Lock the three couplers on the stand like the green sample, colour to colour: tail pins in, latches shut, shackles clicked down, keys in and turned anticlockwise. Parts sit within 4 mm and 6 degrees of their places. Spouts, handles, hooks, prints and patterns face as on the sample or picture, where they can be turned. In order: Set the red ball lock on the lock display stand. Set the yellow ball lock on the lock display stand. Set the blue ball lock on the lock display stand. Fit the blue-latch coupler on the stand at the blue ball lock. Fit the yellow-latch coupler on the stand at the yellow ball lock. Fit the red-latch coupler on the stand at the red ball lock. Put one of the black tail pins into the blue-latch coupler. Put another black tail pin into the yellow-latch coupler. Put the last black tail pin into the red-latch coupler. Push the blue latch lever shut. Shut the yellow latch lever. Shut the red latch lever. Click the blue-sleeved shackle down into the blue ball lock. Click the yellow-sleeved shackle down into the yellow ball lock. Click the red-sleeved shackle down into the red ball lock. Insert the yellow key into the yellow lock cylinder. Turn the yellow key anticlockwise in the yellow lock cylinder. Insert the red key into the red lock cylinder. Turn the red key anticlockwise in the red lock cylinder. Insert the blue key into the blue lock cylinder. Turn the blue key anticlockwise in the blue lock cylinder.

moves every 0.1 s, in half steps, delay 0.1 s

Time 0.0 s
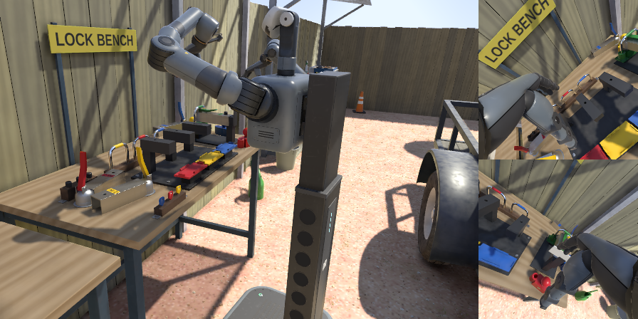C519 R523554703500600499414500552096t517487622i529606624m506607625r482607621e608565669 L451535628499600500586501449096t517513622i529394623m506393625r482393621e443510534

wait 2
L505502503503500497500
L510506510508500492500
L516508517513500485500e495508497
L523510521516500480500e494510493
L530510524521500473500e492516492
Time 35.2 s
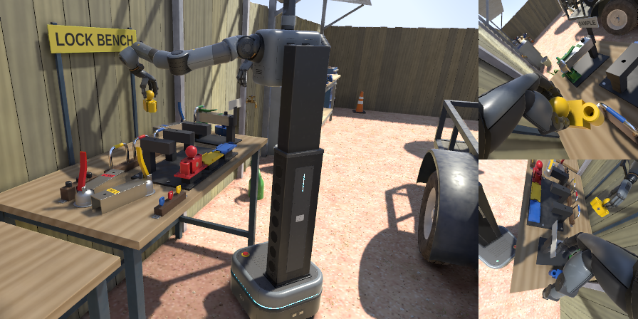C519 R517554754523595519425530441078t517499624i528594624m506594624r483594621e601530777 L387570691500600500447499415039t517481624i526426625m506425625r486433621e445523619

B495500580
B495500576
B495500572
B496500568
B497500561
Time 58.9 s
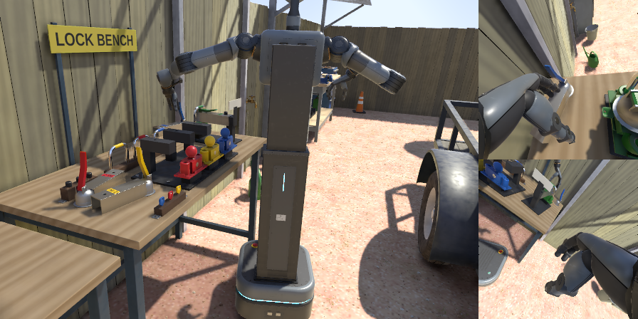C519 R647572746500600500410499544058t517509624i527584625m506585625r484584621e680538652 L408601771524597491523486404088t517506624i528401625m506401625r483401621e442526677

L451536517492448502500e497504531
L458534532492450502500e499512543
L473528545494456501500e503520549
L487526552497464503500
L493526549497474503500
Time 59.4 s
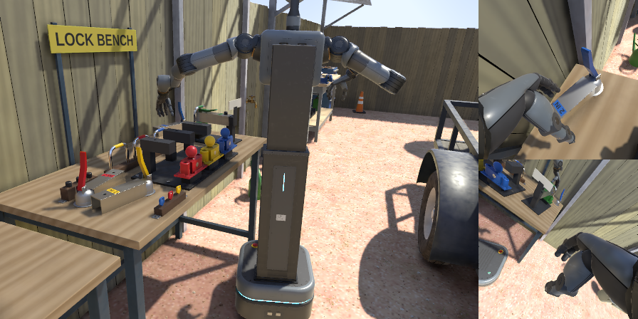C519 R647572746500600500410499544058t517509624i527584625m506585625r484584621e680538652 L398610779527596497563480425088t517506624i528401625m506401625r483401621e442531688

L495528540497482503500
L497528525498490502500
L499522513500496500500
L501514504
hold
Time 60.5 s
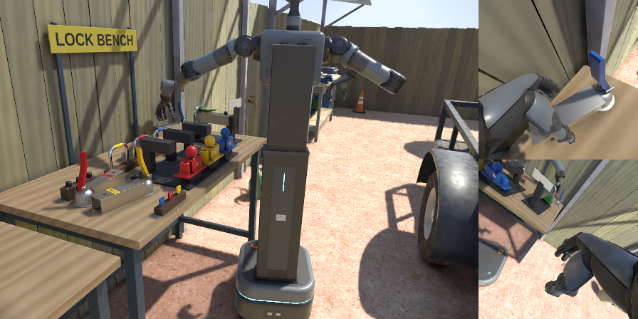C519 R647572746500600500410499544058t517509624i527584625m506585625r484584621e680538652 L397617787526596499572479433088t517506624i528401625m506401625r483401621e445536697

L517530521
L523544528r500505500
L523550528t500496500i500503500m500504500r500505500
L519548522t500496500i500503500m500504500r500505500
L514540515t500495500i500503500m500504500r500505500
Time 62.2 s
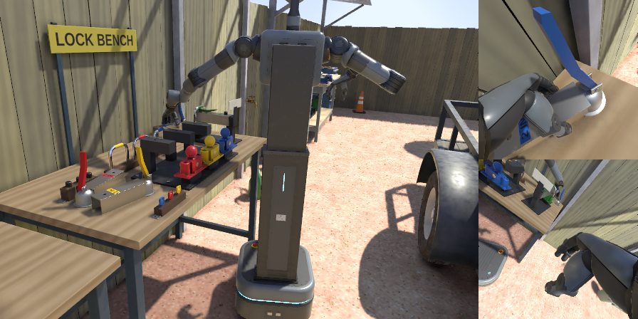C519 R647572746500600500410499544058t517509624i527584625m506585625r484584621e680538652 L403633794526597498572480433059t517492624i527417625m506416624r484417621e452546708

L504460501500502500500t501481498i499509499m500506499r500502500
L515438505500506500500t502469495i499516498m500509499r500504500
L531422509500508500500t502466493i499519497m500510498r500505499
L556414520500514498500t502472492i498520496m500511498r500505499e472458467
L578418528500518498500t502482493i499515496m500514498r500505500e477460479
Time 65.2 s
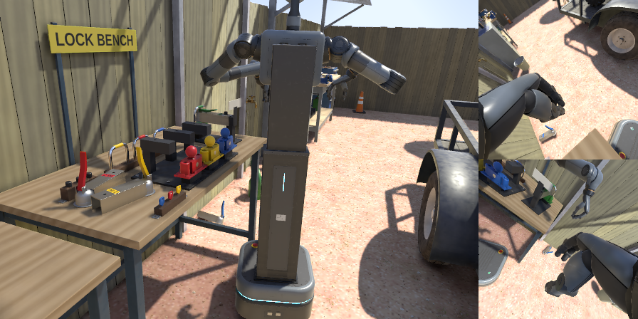C519 R647572746500600500410499544058t517509624i527584625m506585625r484584621e680538652 L554585794503596472444478420000t517457623i524444625m506448625r487448621e469547734

L529496493500502500500t500496499i500502499
L516498496t500496499m500501499
Lt500496499i500502499
hold
hold
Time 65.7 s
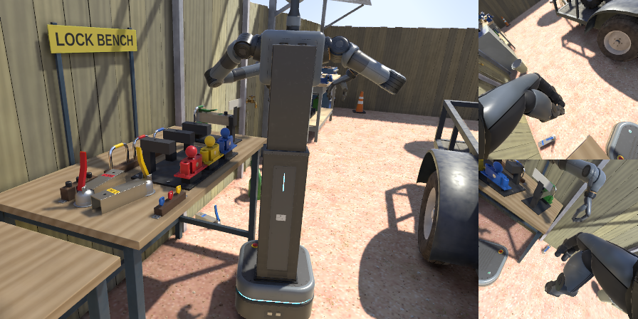C519 R647572746500600500410499544058t517509624i527584625m506585625r484584621e680538652 L560585793503596472443478421000t517456623i524445625m506448625r487448621e471548736

hold
hold
B497500500
B492500500
B486500500
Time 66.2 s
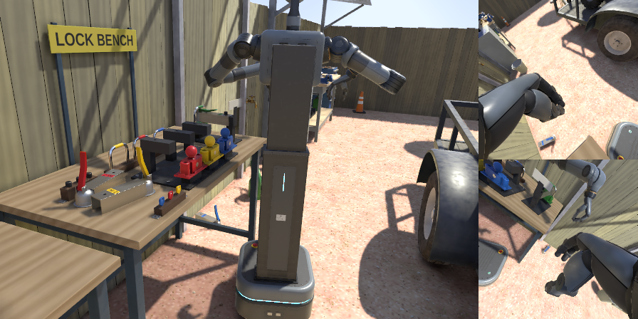C519 R647572746500600500410500544058t517509624i527584625m506585625r484584621e680538650 L560585793503596472443478421000t517456623i524445625m506448625r487448621e471548734

B480500500
B473500500
B468500500
B463500500
B458500500
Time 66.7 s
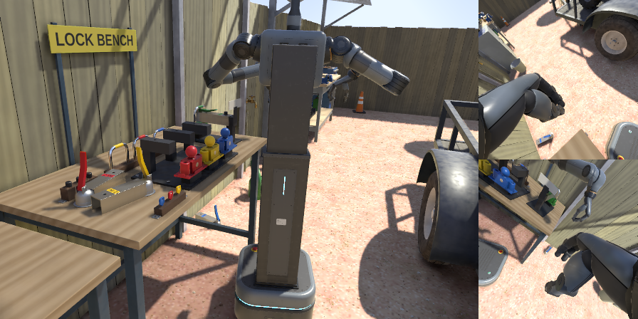C519 R646572730500600500410500544058t517509624i527584625m506585625r484584621e679538635 L558585777503596472443478421000t517456623i524445625m506448625r487448621e470548719

B453500500
B449500501
B445500501
B441500500
B438500500
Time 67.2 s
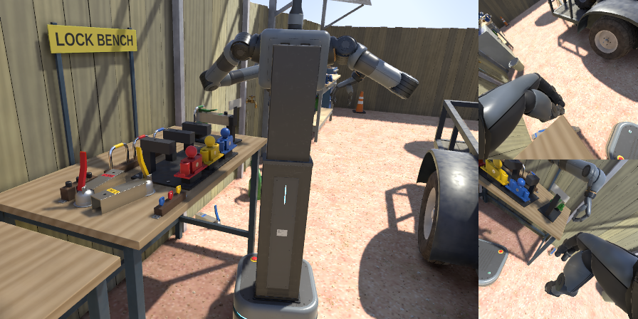C519 R643572701500600500410500544058t517509624i527584625m506585625r484584621e676538607 L556585748503596472443478421000t517456623i524445625m506448625r487448621e467548690

B435500500
B432500500
B430500500
B429500500
B428500500
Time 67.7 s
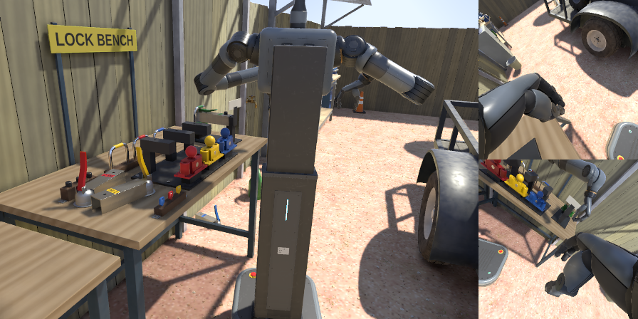C519 R640572664500600500410499544058t517509624i527584625m506585625r484584621e673538569 L552585711503596472443478421000t517456623i524445625m506448625r487448621e464548653

B427500500
B426500500
B427500500
B427500500
B429500500
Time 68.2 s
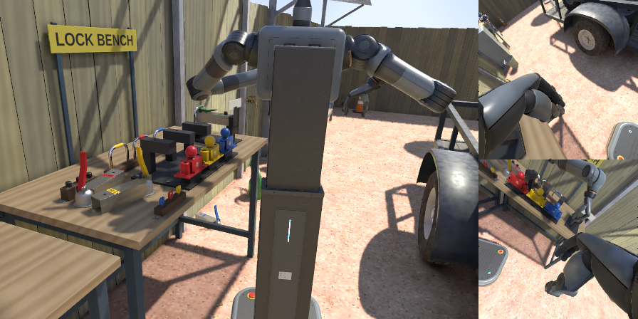C519 R637572628500600500410499544058t517509624i527584625m506585625r484584621e670538529 L549585675503596472443478421000t517456623i524445625m506448625r487448621e460548613

B431500500
B434500500
B436500500
B439500500
B443500500
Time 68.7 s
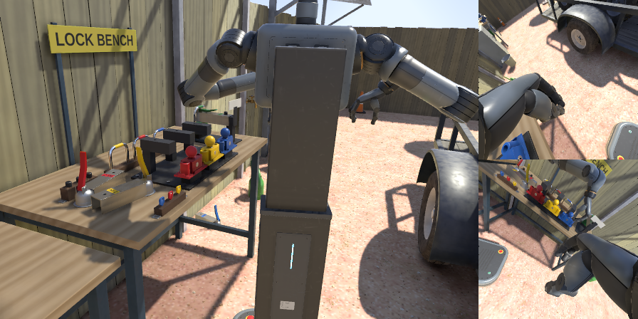C519 R633572587500600500410499544058t517509624i527584625m506585625r484584621e666538493 L546585635503596472443479421000t517456623i524445625m506448625r487448621e457548577

B447500500
B451500500
B455500500
B460500500
B465500500
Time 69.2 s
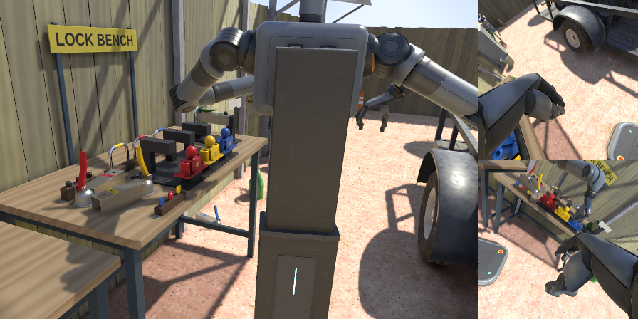C519 R631572563500600501410499544058t517509624i527584625m506585625r484584621e664538467 L543585611503596472443479421000t517456623i524445625m506448625r487448621e455548551

B471500500
B477500500
B482500500
B488500500
B495500500
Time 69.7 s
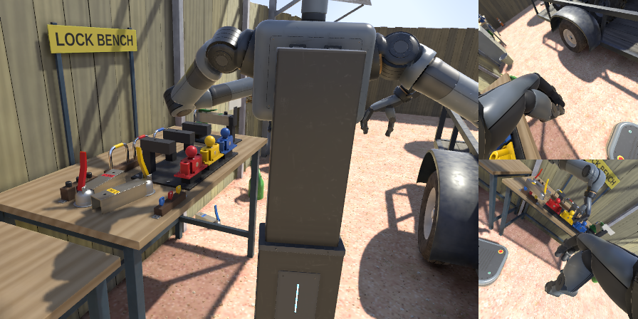C519 R630572550500600501410499544058t517509624i527584625m506585625r484584621e663538455 L542585597503596472443479421000t517456623i524445625m506448625r487448621e454548539

B501500503
B508500511
B516500523
L497502505 B524501535
B531501546
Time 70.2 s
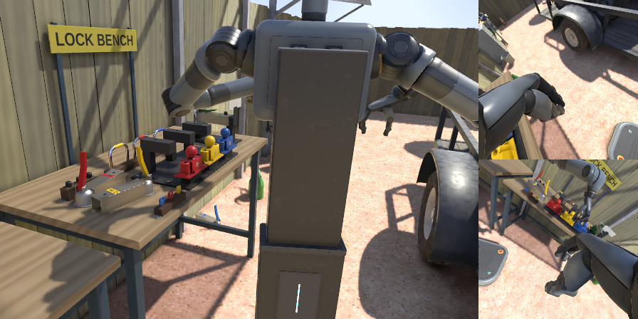C519 R627572557499600501408499540058t517509624i527584625m506585625r484584621e664538468 L537584600504596472447479418000t517456623i524445625m506448625r487448621e450548539

R495502507 B537502553
R495500505 B543502561
R497500505 L497502503 B547503567
B551504573
B554504576
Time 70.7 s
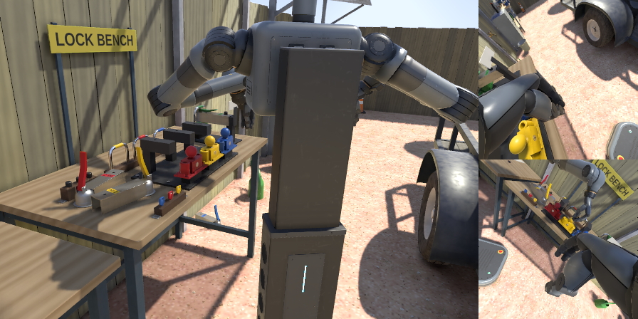C519 R605572596499600500402499518058t517509624i527584625m506585625r484584621e661538520 L508585618510596474466478408000t517456623i524445625m506448625r487448621e436548538

B555504577
B555504577
B554504577
R497498497 B551504572
B548503567
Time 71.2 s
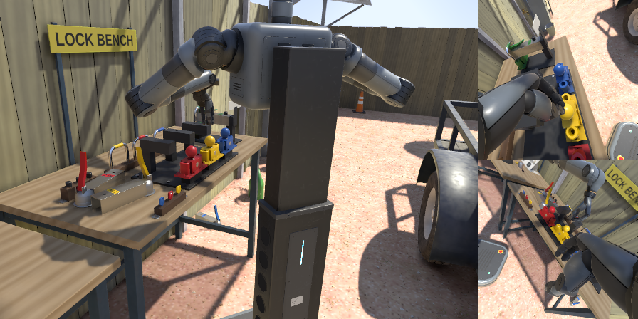C519 R564572638499600500401499489058t517509624i527584625m506585625r484584621e640538581 L464585630518596478495478403000t517456623i524445625m506448625r487448621e420548532

B544503561
B539502553
B532502545
L503498497 B525502535
R507498494 B518501525
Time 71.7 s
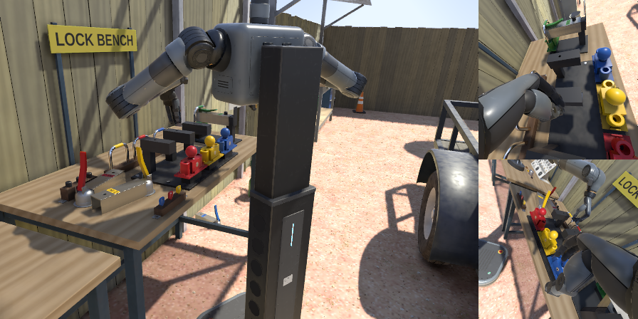C519 R525572660500600500406500467058t517509624i527584625m506585625r484584621e616538617 L430585630522596482517478404000t517456623i524445625m506448625r487448621e410548526

B511501513
R507498496 L506496499
hold
hold
L502500498
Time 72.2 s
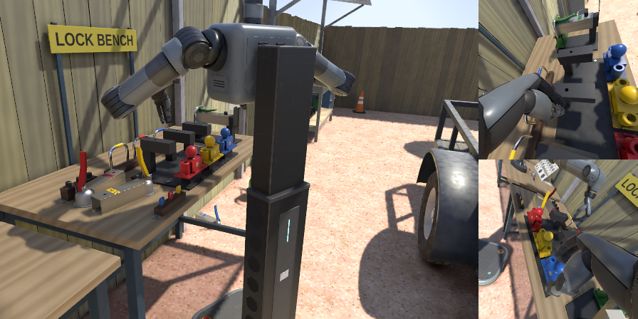C519 R522572661499600500406499465058t517509624i527584625m506585625r484584621e613538620 L427585630522596483518478404000t517456623i524445625m506448625r487448621e409548526

hold
hold
hold
hold
hold
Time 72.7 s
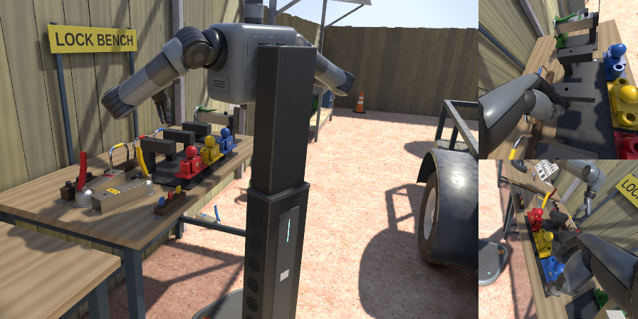C519 R521572661500600500407499465058t517509624i527584625m506585625r484584621e613538621 L427585630523596483519478404000t517456623i524445625m506448625r487448621e409548526

L516498515500502500500 B500500500
L533496536500506500500
L549494553500512500500
L560492565500520500500
L572490574500528500500
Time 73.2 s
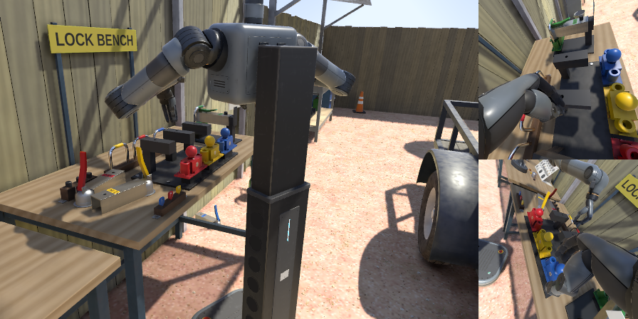C519 R521572661500600500407500464058t517509624i527584625m506585625r484584621e613538621 L437584640521596481510478403000t517456623i524445625m506448625r487449621e411549538

L578488581502534500500
L578490581502538500500
L577492579502538500500
L575496578502536500500
L572498576502534498500
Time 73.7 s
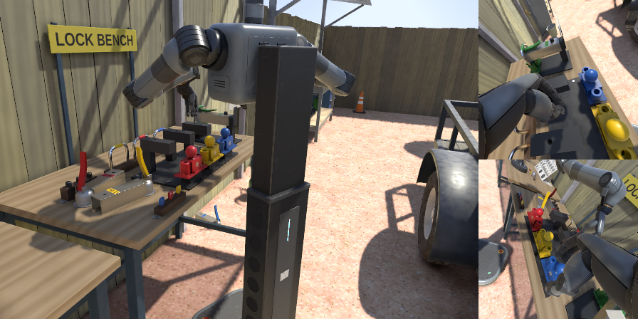C519 R522572661500600500407500465058t517509624i527584625m506585625r484584621e613538621 L456582659514596475480478405000t517456623i524445625m506448625r487449621e419543565

L567502569502528498500
L556506559502520500500
L545512545502512500500
L534516533502506500500
L519518522
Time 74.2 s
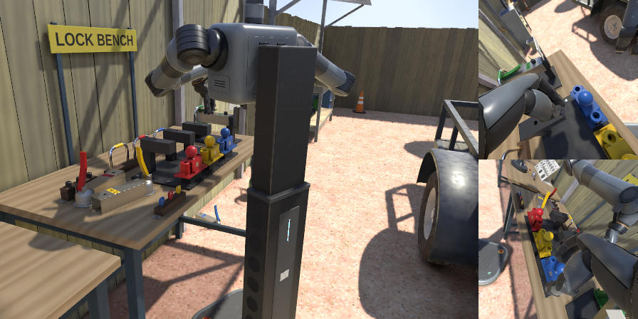C519 R522572661499600500407499465058t517509624i527584625m506585625r484584621e613538621 L471584675510596472460478411000t517456623i524445625m506448625r487449621e433537582

L509518512502502500500
L503512503
hold
hold
hold
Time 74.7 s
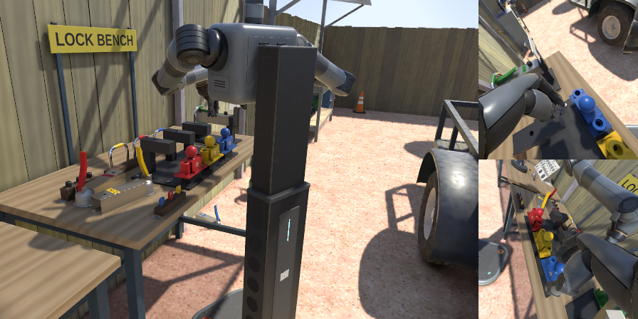C519 R522572661499600500407499464058t517509624i527584625m506585625r484584621e613538621 L473587678510596473459479411000t517456623i524445625m506448625r487449621e435537583

L500500500
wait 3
B500500495
B500500487
B500500476
B500500467
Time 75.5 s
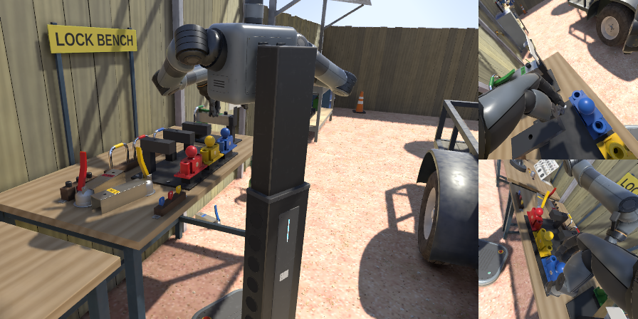C519 R525572661500600500405500468058t517509624i527584625m506585625r484584621e616538618 L478587679509596473456479413000t517456623i524445625m506448625r487449621e437537586

R504500501 L504500501 B500500459
B500500451
B500500444
R502500498 B500500439
B500500433
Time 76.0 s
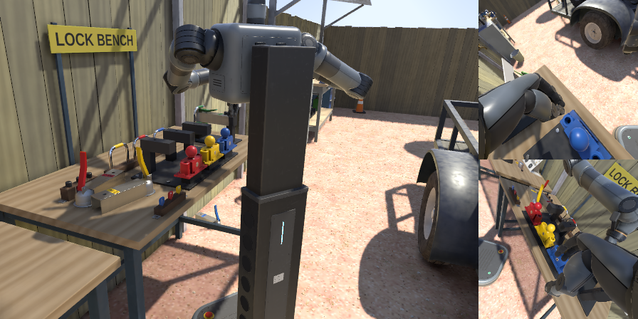C519 R547572658499600500401499486058t517509624i527584625m506585625r484584621e627538598 L504587685503596472440479422000t517456623i524445625m506448625r487449621e446537602

L502498500 B500500427
B501500423
B501500421
B500500419
L500500498 B500500417
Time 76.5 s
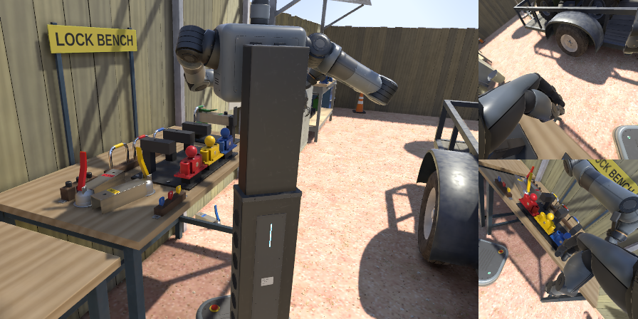C519 R578572647499600500401499515058t517509624i527584625m506585625r484584621e637538566 L544587685495596472421479443000t517456623i524445625m506448625r487449621e465537621

B500500417
B500500418
B500500422
B501500426
B501500431
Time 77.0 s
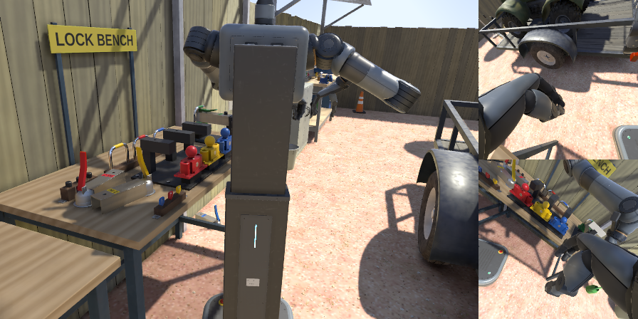C519 R605572625499600500410499544058t517509624i527584625m506585625r484584621e638538531 L584587672487596475407479469000t517456623i524445625m506448625r487449621e489537635

B500500435
B500500442
L498500500 B500500450
B500500458
B500500466
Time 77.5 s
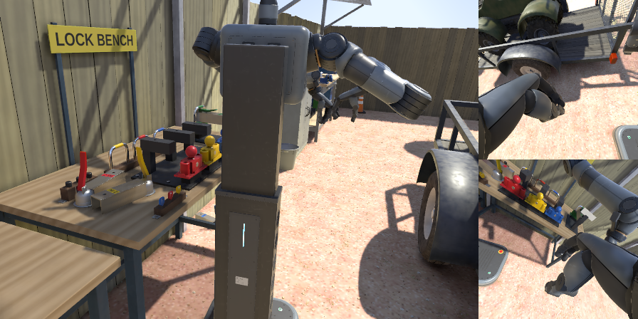C519 R620572606500600501421499561058t517509624i527584625m506585625r484584621e632538507 L609587656482596478403479489000t517456623i524445625m506448625r487449621e508537640

L497498503 B501500475
B501500484
R497500505 L497500503 B500500493
B502500498
B508500501
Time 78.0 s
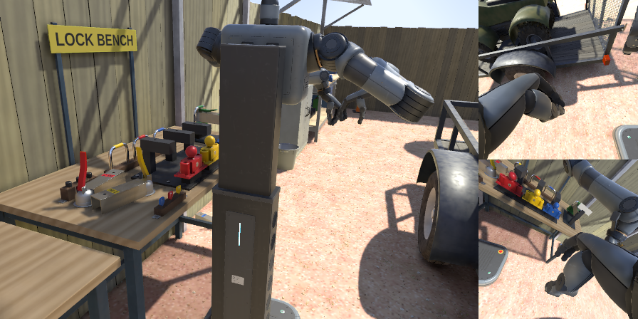C519 R622572601500600501425499566058t517509624i527584625m506585625r484584621e630538502 L614587652481596479402479494000t517456623i524445625m506448625r487449621e513537641

B515500500
B522500500
R504502507 B528500499
B534500499
B540500498
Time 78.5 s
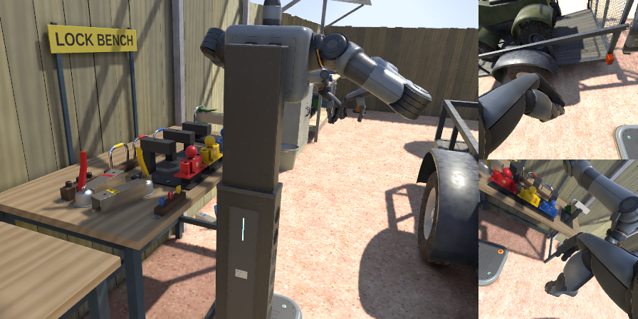C519 R627572614500600501424499565058t517509624i527584625m506585625r484584621e635538514 L618587664481596479402479494000t517456623i524445625m506448625r487449621e517537653

B546500498
B551500498
B556500499
B559500499
B562500499
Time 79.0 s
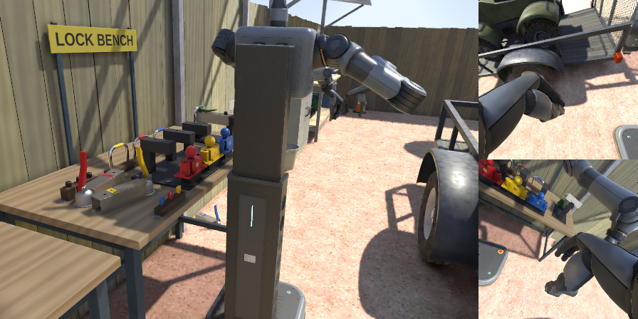C519 R637572640500600501425499566058t517509624i527584625m506585625r484584621e644538541 L629587691481596479402479494000t517456623i524445625m506448625r487449621e527537680

B566500500
B570500500
B571500500
B571500500
B572500500
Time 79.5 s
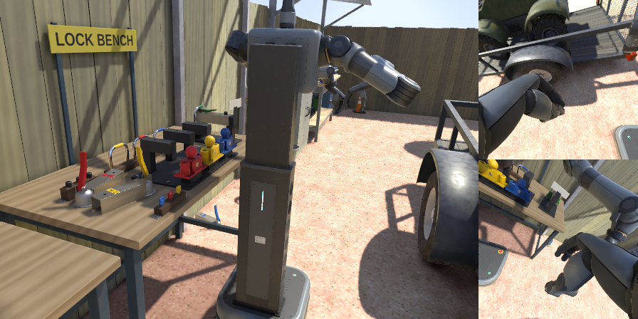C519 R650572676500600500425499566058t517509624i527584625m506585625r484584621e657538576 L642587726481596479402479494000t517456623i524445625m506448625r487449621e540537715

B572500499
B571500499
B571500499
B567500500
B566500500
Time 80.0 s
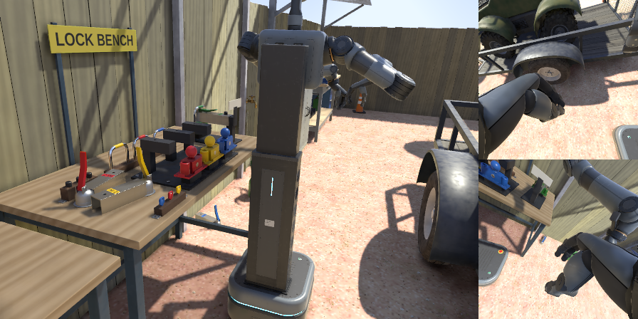C519 R663572712500600500425499566058t517509624i527584625m506585625r484584621e671538612 L655587762481596479402479494000t517456623i524445625m506448625r487449621e554537751

B562500500
B558500500
B554500500
B549500500
B544500499
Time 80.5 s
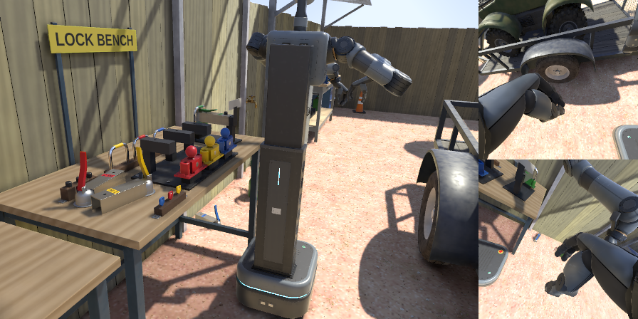C519 R674572741500600500425500566058t517509624i527584625m506585625r484584621e681538641 L666587792481596479402479494000t517456623i524445625m506448625r487449621e565537780

B539500499
B533500500
B527500500
B520500500
B513500500
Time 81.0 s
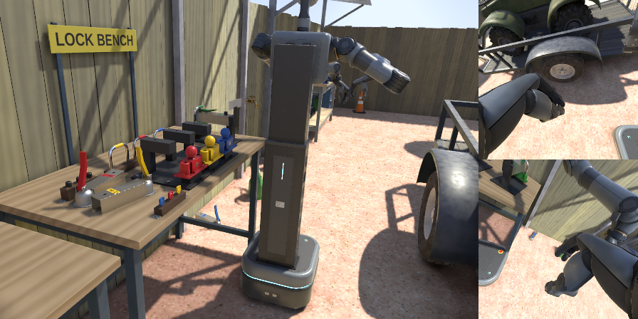C519 R680572757500600500425500566058t517509624i527584625m506585625r484584621e687538657 L673587808481596479402479495000t517456623i524445625m506448625r487449621e571537796

B507500500
hold
hold
B501500501
B503500501
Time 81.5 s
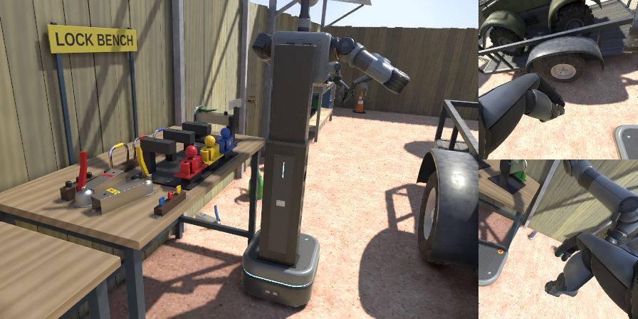C519 R681572758500600501425499566058t517509624i527584625m506585625r484584621e688538659 L673587808481596479402479495000t517456623i524445625m506448625r487449621e572537798

B504500501
B505500501
B506500501
B506500500
B507500500
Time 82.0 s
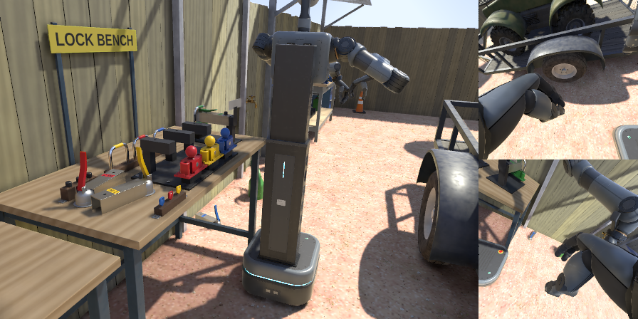C519 R682572761500600500425499566058t517509624i527584625m506585625r484584621e689538661 L674587812481596479402479494000t517456623i524445625m506448625r487449621e572537801

B508500500
B508500500
B508500499
B509500499
B510500500
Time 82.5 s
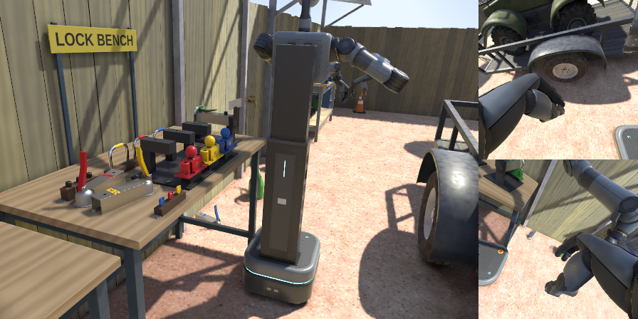C519 R683572765500600500425499566058t517509624i527584625m506585625r484584621e690538666 L676587816481596479402479495000t517456623i524445625m506448625r487449621e574537805

B510500500
B511500500
B511500500
B511500500
B511500500
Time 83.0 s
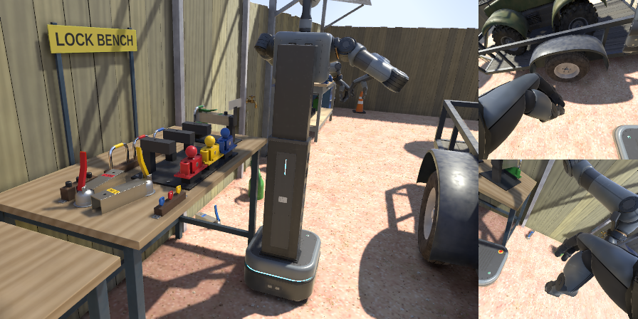C519 R685572771500600500425499566058t517509624i527584625m506585625r484584621e692538671 L678587821481596479402479494000t517456623i524445625m506448625r487449621e576537811

B511500500
B510500500
B510500500
B510500500
B510500500
